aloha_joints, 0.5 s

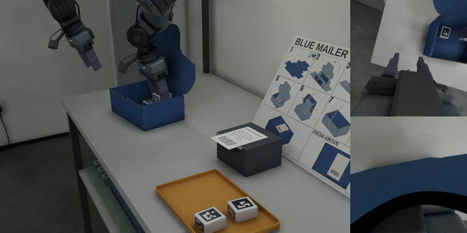R joints 41 7 -87 73 -52 -54 127, 391 41 71, 25 2 -97, 11 -99 0, 41. L joints 39 64 -112 128 5 -66 102, 242 246 150, 37 5 -93, 13 -99 0, 50. Torso joints 599. Base. Camera -128 -1113 511, 41 83 -38, 89 -46 -4
[0.688, 1.120, -1.957, 2.242, 0.092, -1.146, 1.773, 0.54, 0.718, 0.125, -1.517, 1.274, -0.901, -0.948, 2.210, 0.44, 0.599, 0.000, 0.000, 0.000]

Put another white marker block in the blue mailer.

[0.688, 1.119, -1.958, 2.241, 0.092, -1.144, 1.773, 0.54, 0.702, 0.090, -1.608, 1.134, -0.713, -0.858, 2.094, 0.62, 0.600, 0.000, 0.000, 0.000]
